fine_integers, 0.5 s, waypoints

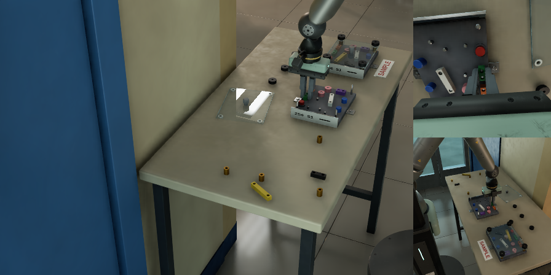R 42 -457 829, 0 -1 -100, -1 -100 1, 11. Camera 1689 48 1849, -73 -38 -57, -44 90 -3
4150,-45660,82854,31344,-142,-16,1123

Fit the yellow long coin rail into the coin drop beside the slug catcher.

4199,-45647,83102,31425,-142,-69,2623
